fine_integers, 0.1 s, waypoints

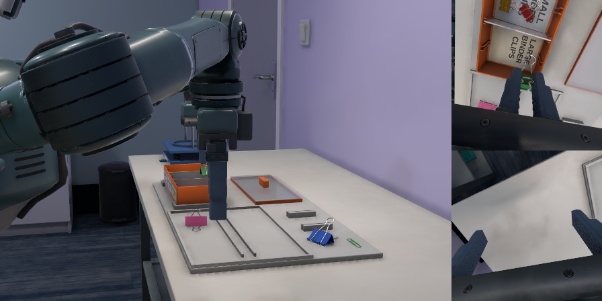R 393 -136 958, 0 0 -100, 0 100 0, 110. L 385 378 911, 0 0 -100, 97 23 0, 15. Base. Camera 377 -887 1157, 4 98 -18, 100 -4 0
39315,-13615,95846,3,-31410,-56,11000,38496,37805,91132,19446,24642,41,1511,0,0,0

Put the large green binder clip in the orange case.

39336,-13627,95827,4,-31409,-49,11000,38292,38352,90132,19363,24684,62,29,42,12,8
